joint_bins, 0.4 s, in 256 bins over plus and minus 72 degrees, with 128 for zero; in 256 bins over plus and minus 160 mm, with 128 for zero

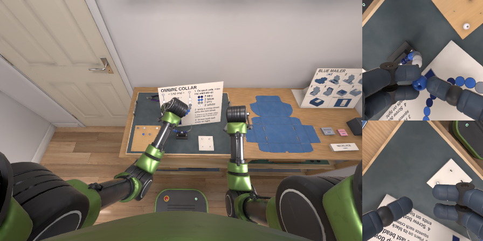R joints 1 -3 117 -25 -83 -143, 480 -273 1028, -1 0 -100, -74 67 0, 20, tips 0 -19 129, 12 18 131, -12 18 131. L joints -27 10 98 -37 -90 -118, 530 71 1005, 1 1 -100, 75 67 1, 5, tips 0 12 128, 12 -10 130, -12 -10 130. Torso joints 780. Base. Camera 100 0 1769, 50 1 -87, 1 -100 0

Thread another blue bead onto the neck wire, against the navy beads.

128 128 128 128 128 128 41 128 128 128 128 128 128 128 128 128 112 141 110 125 123 143 0 128 128 128 128 128 128 128 128 128 128 128 128 128
